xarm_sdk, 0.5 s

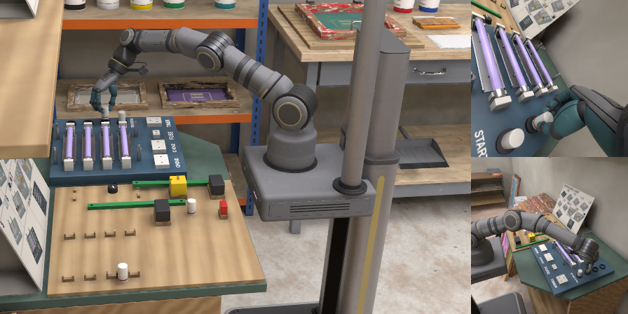R 554 -303 80, 0 1 -100, 89 45 0, 14, tips 13 24 104, 18 51 105, 3 51 105. Base. Camera 558 1709 969, -18 -87 -46, -98 17 5
arm.set_servo_cartesian([554.4, -302.7, 80.1, 179.9, -0.4, 116.7])
arm.set_gripper_position(148)
arm.move_thumb(12.5, 24.3, 104.1)
arm.move_index(17.6, 50.6, 105.0)
arm.move_middle(3.3, 51.4, 104.7)
base.move(0.0, 0.0, 0.0)

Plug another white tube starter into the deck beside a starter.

arm.set_servo_cartesian([555.6, -302.4, 67.4, 180.1, -2.2, 116.7])
arm.set_gripper_position(3)
arm.move_thumb(13.4, 36.6, 100.8)
arm.move_index(17.1, 42.9, 102.0)
arm.move_middle(3.7, 48.0, 103.9)
base.move(0.0, 0.1, 0.0)
